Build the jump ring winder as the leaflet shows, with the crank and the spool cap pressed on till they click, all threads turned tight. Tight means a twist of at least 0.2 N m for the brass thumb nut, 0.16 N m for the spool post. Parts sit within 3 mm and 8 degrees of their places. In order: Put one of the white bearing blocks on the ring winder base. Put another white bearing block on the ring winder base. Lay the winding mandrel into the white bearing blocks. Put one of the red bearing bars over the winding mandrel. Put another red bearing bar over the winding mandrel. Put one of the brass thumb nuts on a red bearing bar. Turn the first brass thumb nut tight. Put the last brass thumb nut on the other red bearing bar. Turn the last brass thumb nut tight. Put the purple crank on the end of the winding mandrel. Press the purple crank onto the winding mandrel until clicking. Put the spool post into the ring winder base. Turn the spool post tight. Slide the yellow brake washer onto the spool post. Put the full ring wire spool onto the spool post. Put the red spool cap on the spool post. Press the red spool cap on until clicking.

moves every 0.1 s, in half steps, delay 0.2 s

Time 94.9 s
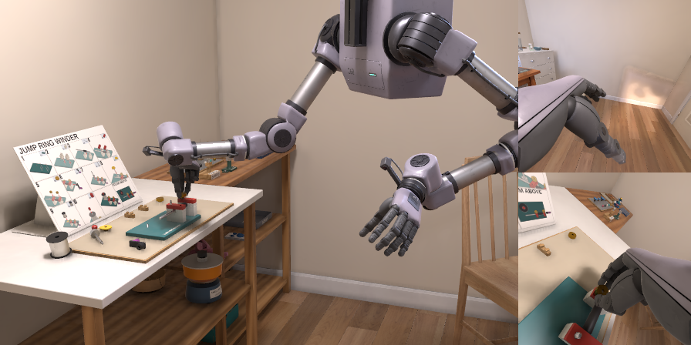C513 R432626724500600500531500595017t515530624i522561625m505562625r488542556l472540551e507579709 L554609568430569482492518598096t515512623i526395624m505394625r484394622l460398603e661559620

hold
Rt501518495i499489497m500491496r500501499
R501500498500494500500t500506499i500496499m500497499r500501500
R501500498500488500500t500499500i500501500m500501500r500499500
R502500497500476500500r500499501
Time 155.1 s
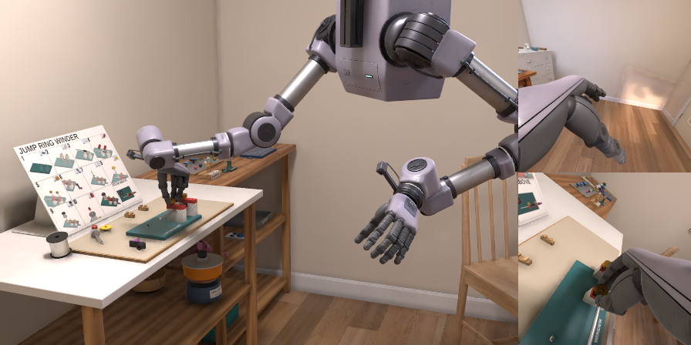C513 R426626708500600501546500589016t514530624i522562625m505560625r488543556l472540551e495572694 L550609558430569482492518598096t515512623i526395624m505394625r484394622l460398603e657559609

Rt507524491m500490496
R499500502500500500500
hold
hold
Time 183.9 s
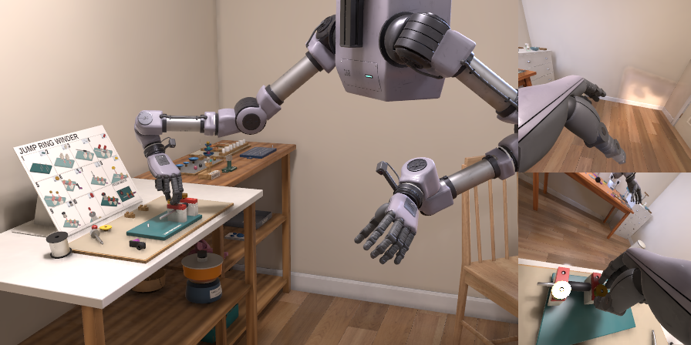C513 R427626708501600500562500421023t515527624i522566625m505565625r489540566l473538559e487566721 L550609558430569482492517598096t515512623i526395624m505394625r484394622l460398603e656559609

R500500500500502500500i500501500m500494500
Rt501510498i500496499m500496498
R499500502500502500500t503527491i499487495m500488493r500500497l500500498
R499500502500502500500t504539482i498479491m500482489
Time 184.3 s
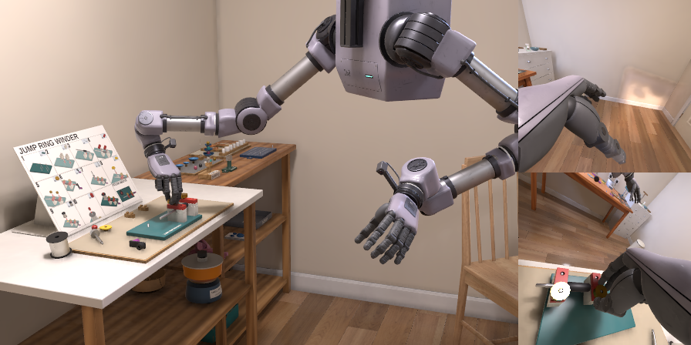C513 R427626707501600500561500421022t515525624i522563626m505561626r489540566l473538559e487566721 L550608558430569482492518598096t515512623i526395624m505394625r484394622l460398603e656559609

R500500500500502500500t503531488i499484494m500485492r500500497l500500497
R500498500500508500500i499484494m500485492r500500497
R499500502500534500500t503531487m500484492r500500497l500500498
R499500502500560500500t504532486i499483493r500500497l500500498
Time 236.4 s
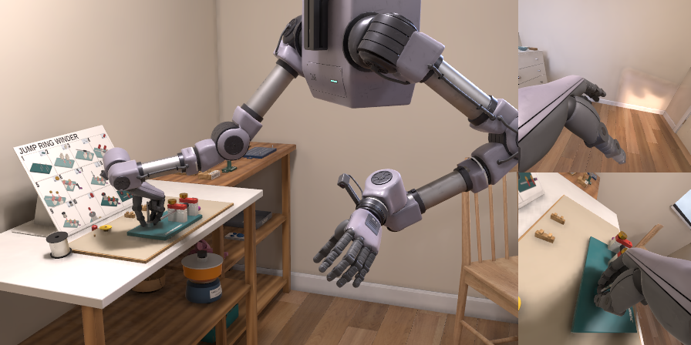C513 R411639693500600501566499575017t516530624i522561625m505562625r488543556l472540551e474577676 L525609531430569482492517598096t515512623i526395624m505394625r484394622l460398603e632559583

hold
hold
R501500498500496500500t501519494i499491497m500489495
R501500498498494499500t500508498i500496499m500495498
R501498498498490499500t500499500i500501500m500501500
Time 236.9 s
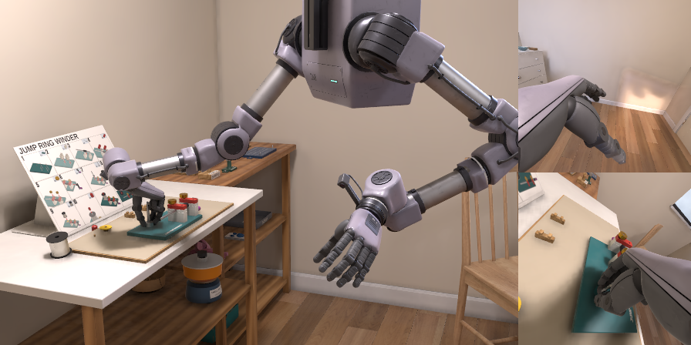C513 R411639693500600501566499575017t515530624i522561625m505562625r488543556l472541551e474576676 L526609531430569482492517598096t515512623i526395624m505394625r484394622l460398603e632559583

R501498498499478502500
R501498498499440502500i500501500m500501500
R500498500500402500500t499499500
R501498498500380500500t499498500i500501500m500502500
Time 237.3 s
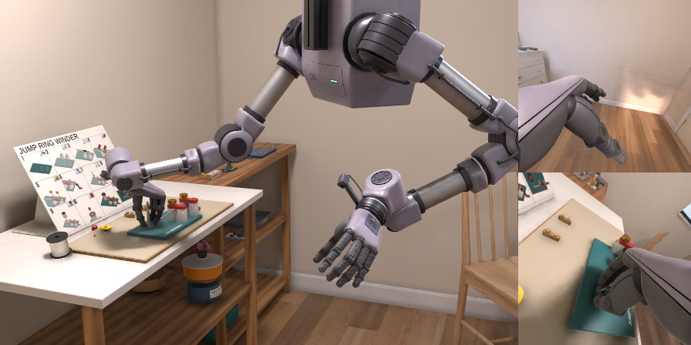C513 R411639693500600500556500583021t516528624i522563625m505564626r488543556l472541551e476578676 L525609531430569482492518598096t515512623i526395624m505394625r484394622l460398603e632559583

R501498498500378500500t499495500i501506500m500506500r500499502l500499502
R500498500502376501500i501507499r500499505l501498505
R498500499501376503500t500498500r500499505l501497505
R500500500499378502500i500502500r500499505l500498505
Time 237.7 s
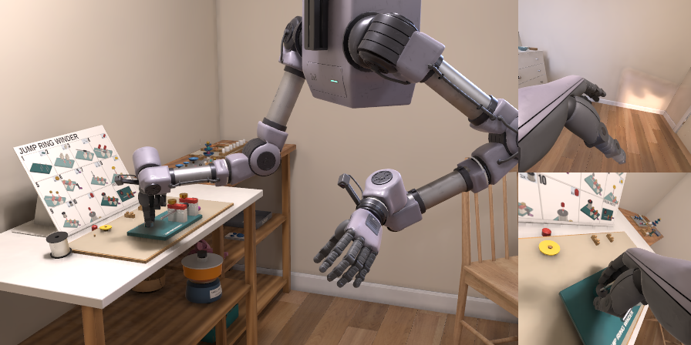C513 R411638692501600499477501597028t515524624i522567626m505567626r488543557l472540552e495589679 L526609531430569482492517598096t515512623i526395624m505394625r484394622l460398603e632559583

R500500500499376502500i500499500r500499505l500499504
R500498500499374502500r500499504l500500503
R502498501499376502500i500499500r500499503
R500498500499376502500
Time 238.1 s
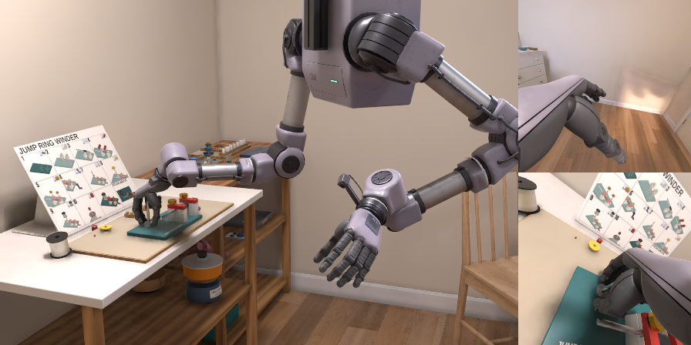C513 R411639692501600500411501545032t515523624i523570625m505570626r489541564l473537558e512594692 L526608531430569482492517598096t515512623i526395624m505394625r484394622l460398603e632559583

R500498500497378501500
R500498500497376501500
R499498502497378501500
R499498502497376498500
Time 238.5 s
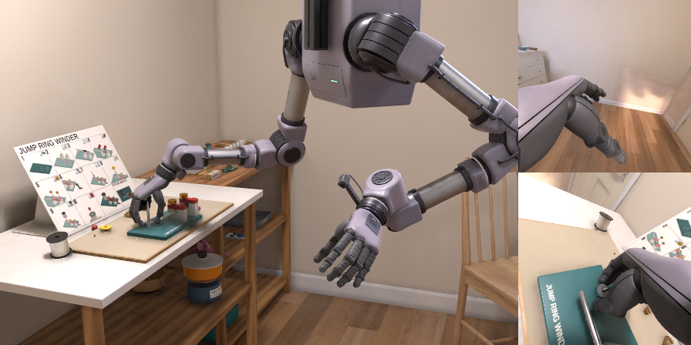C513 R412639692501600501408501461031t515523624i523570625m505570626r489540566l473537559e514589714 L526609531430569482492517598096t515512623i526395624m505394625r484394622l460398603e632559583

R499496502497374498500
R497496501497376498500
R499498502497376498500
R498500499497376498500
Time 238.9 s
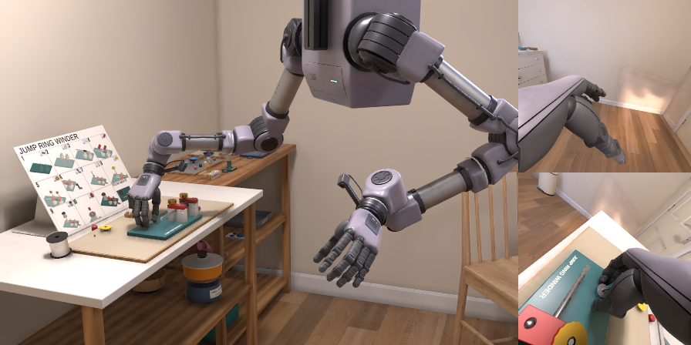C513 R412639693500600502471501404031t515523624i523570625m505570626r489540566l473537559e498581724 L526609531430569482492517598096t515512623i526395624m505394625r484394622l460398603e632559583

R500500500498384499500
R500498496499424497500
R501498498500468496500
hold
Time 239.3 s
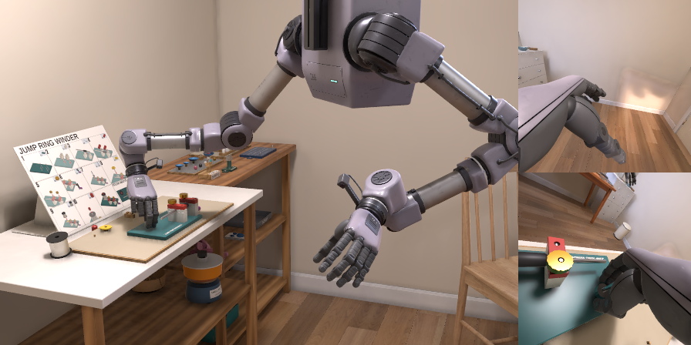C513 R412639693499600499550500414031t515523624i523570625m505570626r489540566l473537559e476575709 L525608531430569482492518598096t515512623i526395624m505394625r484394622l460398603e632559583

hold
R500498500500502500500i500499500m500497499
R502500501500504500500t500504500i500496500m500494499
R501500503500504500500m500495500
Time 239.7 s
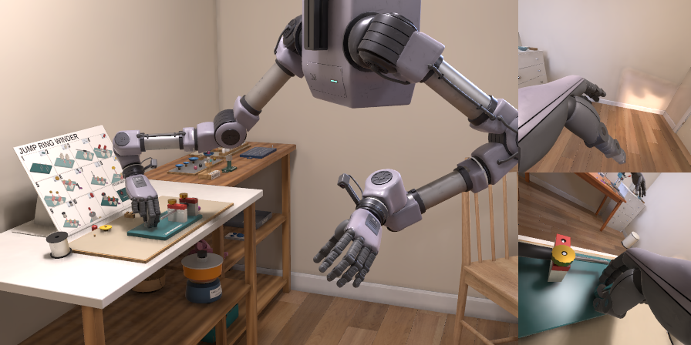C513 R412639693500600500555500417031t515523624i523570625m505570626r489540566l473537559e472573705 L526609531430569482492518598096t515512623i526395624m505394625r484394622l460398603e632559583

R500500500500506500500i500496500m500496500
Rt500503500i500496500m500496500
R500500500500506500500t500503500i500496500m500495500
R500500500500512500500t500499500i500496500m500501500
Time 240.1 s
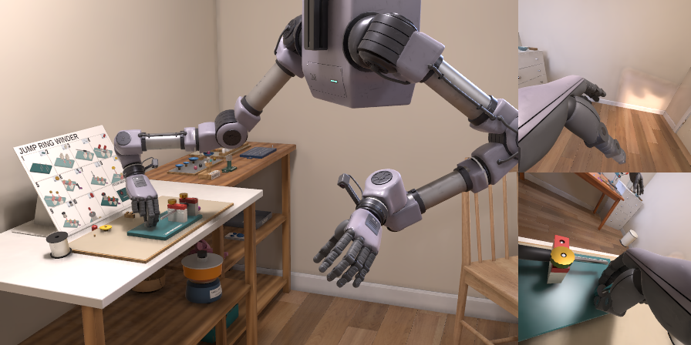C513 R412639693500600500552500415023t515527624i522565625m505564625r489540566l473537559e473574706 L525609531430569482492518598096t515512623i526395624m505394625r484394622l460398603e632559583

R500500500500526500500t500501500i500500501m500499499
R500502500502562501500t501510498i500497499m500494498r500500499l500500499
R499502502502598501500t502519495i499492497m500490496r500500497l500500498
R503502502500618500500t502521494i499490496m500490496l500500497
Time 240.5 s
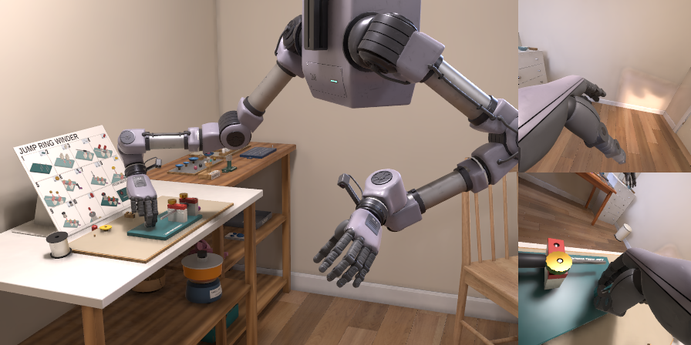C513 R412639693500600500540500408022t515527624i522563626m505563625r489540566l473537559e475575708 L526609531430569482492518598096t515512623i526395624m505394625r484394622l460398603e632559583

R503502499497622501500t502521493i499489496m500489495r500500497
R503502499499622502500t503523492i499488496m500487495r500500497l500500498
R501500498499622502500l500500498
R500500500499622502500r500500497l500500498
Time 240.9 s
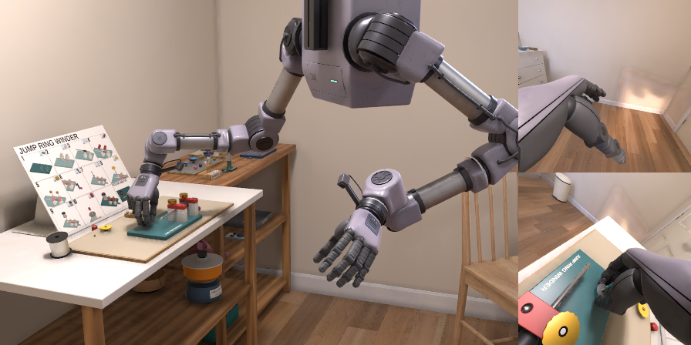C513 R412639693501600501460501408017t514530624i522562625m505562625r489540562l473537556e495580723 L526609531430569482492517598096t515512623i526395624m505394625r484394622l460398603e632559583

R500500500501620503500m500487494l500501498
R500500500501622503500r500501497l500501498
R500500500502624501500
R499500502502622501500r500501498l500501498
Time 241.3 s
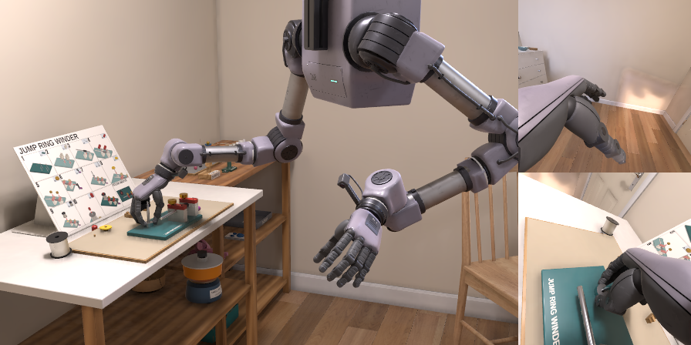C513 R412639692501600499405501470017t515530624i522562625m505562625r489540559l473538554e512587718 L526609531430569482492518598096t515512623i526395624m505394625r484394622l460398603e632559583

R499500502504624500500
R499500502503622499500
R499500502503624499500r500501499l500501499
R501500503503620499500
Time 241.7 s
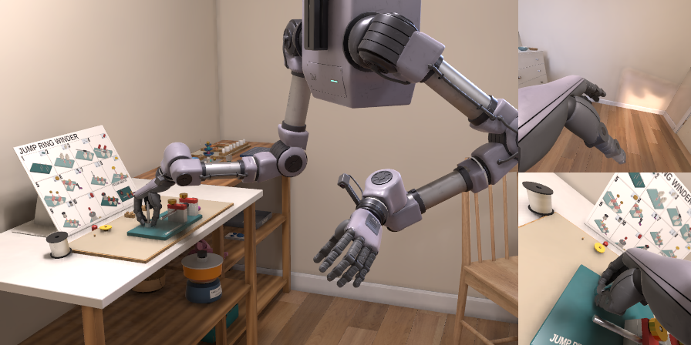C513 R411639692500600499415501553017t515530624i522562625m505562625r488541557l472539551e514593696 L526608531430569482492518598096t515512623i526395624m505394625r484394622l460398603e632559583

R501500503503620499500
R501500503501620498500
R501500503501622498500
R501500503501624498500
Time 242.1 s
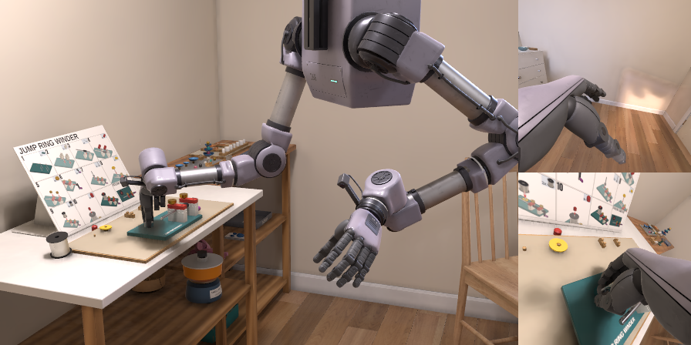C513 R411639693499600499485501599017t515530624i522562625m505562625r488542556l472540551e499590681 L525608531430569482492518598096t515512623i526395624m505394625r484394622l460398603e632559583

R503500502501614498500
R503500502501574498500
hold
hold
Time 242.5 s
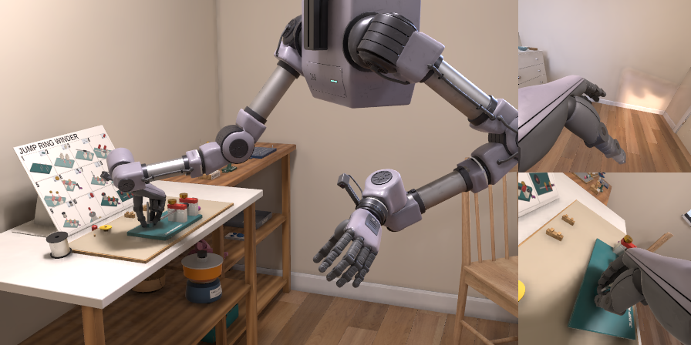C513 R411639693500600500562500578017t515530624i522562625m505562625r488542556l472540551e477579676 L525608531430569482492518598096t515512623i526395624m505394625r484394622l460398603e632559583

hold
R502500501500500500500
hold
hold
hold
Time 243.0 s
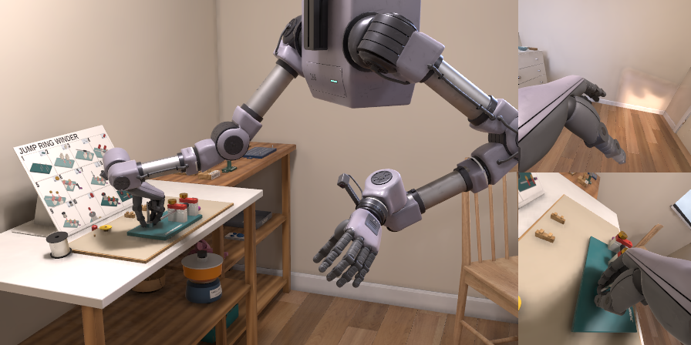C513 R411639693500600500567500575017t515529624i522561625m505561625r488542556l472540551e474576676 L525608531430569482492518598096t515512623i526395624m505394625r484394622l460398603e632559583

R502500501500496500500t502520493i499491497m500490496
R502500501500494500500t501509498i500496499m500496499
R502500501500488500500t500499500i500501500m500501500
R502500501499476502500
R500500500499438502500i500501500
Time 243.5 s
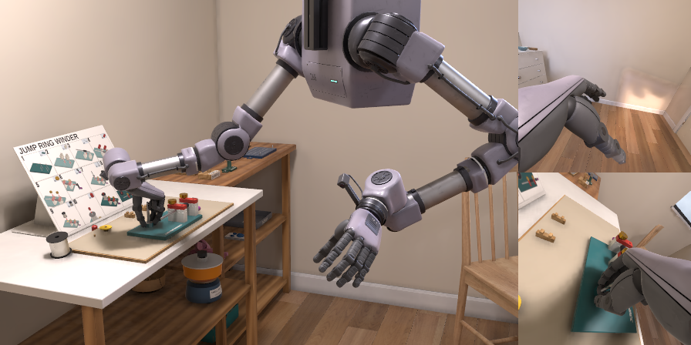C513 R411639693500600500565499576019t515528624i522562625m505562625r488542556l472540551e474577676 L525608531430569482492518598096t515512623i526395624m505394625r484394622l460398603e632559583

R500498500500400500500t500500499i500501500m500501500
R501498498500382500500t500499500i500502500m500502500
R501498498500376500500t500495500i501506500m500507500r500499502l500499502
R500498500500374500500t500496500i501506500r500499505l500499504
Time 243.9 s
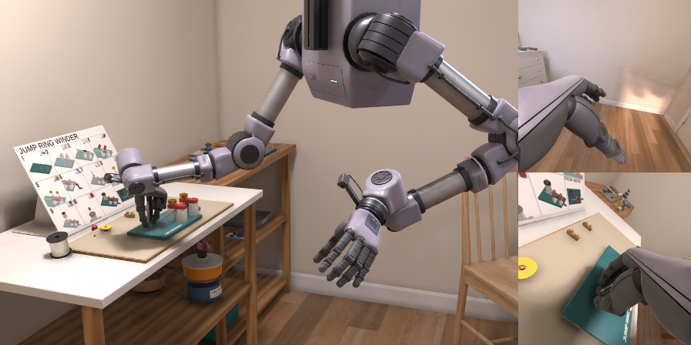C513 R411639693500600500521500598022t515527624i522564625m505563625r488542556l472540551e484583677 L526609531430569482492518598096t515512623i526395624m505394625r484394622l460398603e632559583

R500500500501376503500t500498500i500504500r500499505l500499504
R500500500501374503500r500499506l500499505
R501498498499376502500r500499505l500499504
R499498497499376502500r500499504l500499504
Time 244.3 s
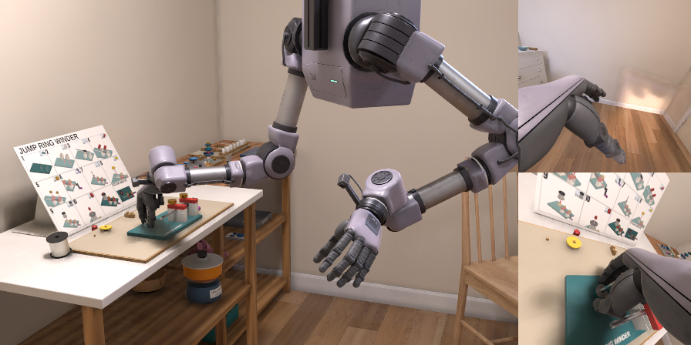C513 R411639693501600500438501579032t515523624i523570625m505570625r488541561l473539555e505592684 L526609531430569482492517598096t515512623i526395624m505394625r484394622l460398603e632559583

R498498499499374502500
R500498500499376502500
R500496500497376501500
R500496500496376502500
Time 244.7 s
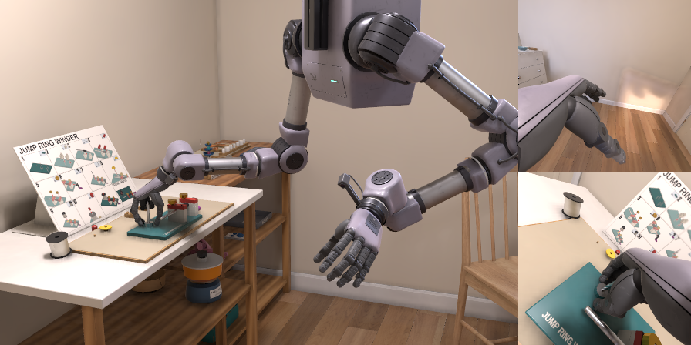C513 R412639693501600501400501503032t515523624i523570625m505570625r489540566l473538559e515593703 L526609531430569482492517598096t515512623i526395624m505394625r484394622l460398603e632559583

R500496500497378501500
R500496500497374501500
R498496499496376500500
R498496499496376500500
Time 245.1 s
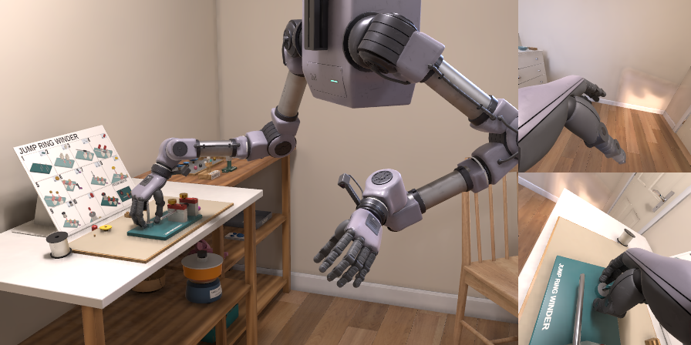C513 R412639693501600502433502426032t515523624i523570625m505570625r489540566l473538559e508585723 L526609531430569482492517598096t515512623i526395624m505394625r484394622l460398603e632559583

R498496499497378498500
R498498499498376499500
R498500499498384499500
R500500496498422499500
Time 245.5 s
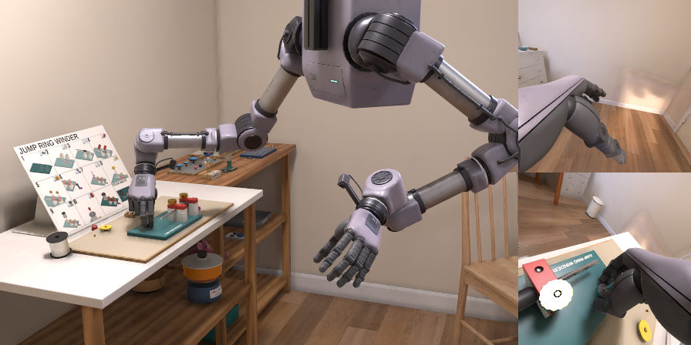C513 R412639693500600501513501401032t515523624i523570625m505570625r489540566l473538559e487578718 L526609531430569482492518598096t515512623i526395624m505394625r484394622l460398603e632559583

hold
R502500501501494498500
hold
R498498499
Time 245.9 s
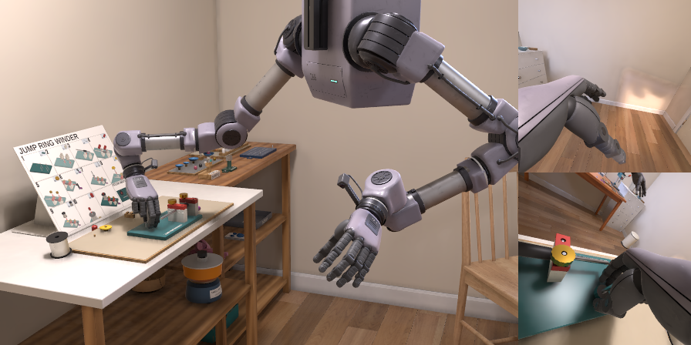C513 R412639693500600500555500417032t515523624i523570625m505570625r489540566l473538559e473574705 L526609531430569482492518598096t515512623i526395624m505394625r484394622l460398603e632559583

hold
hold
Rt500501500i500499500m500498500
R498500499500504500500t500505500i500496500m500495500
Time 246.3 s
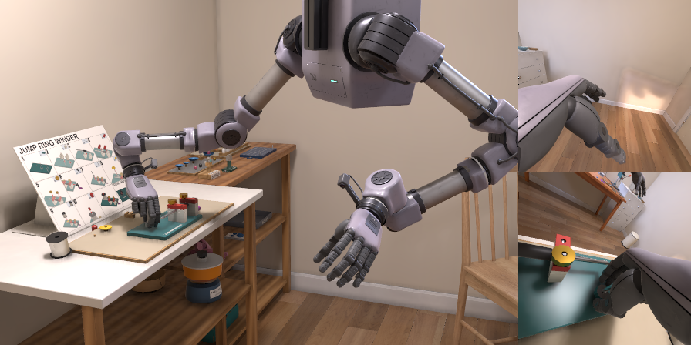C513 R412639693500600500555500417032t515523624i523570625m505570625r489540566l473538559e473573705 L526609531430569482492518598096t515512623i526395624m505394625r484394622l460398603e632559583

Ri500496500
R500500500500506500500t500504500i500495500m500495500
R500500500500506500500t500501500i500495500m500495500
R500500500500506500500t500499500i500495500m500495500
R500500500500512500500i500495500m500500499
